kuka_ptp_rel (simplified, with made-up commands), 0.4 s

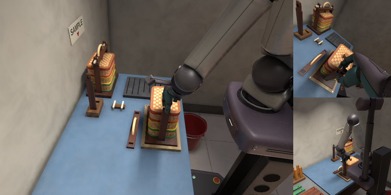R joints -35 23 -17 133 -48 41 144, 360 -12 226, 4 2 -100, 12 -99 -2, 22, tips 15 28 125, 24 65 126, 7 65 125, -10 40 66, -21 39 58. Torso joints 814. Base. Camera 398 548 717, 6 -77 -63, -99 -13 6

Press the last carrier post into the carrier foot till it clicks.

PTP_REL {A1 1.67, A2 -7.65, A3 -0.37, A4 -3.78, A5 3.53, A6 8.03, A7 -10.14}
GRIP(22.0)
SET_little({little_x -0.4, little_y -0.1, little_z 1.6})
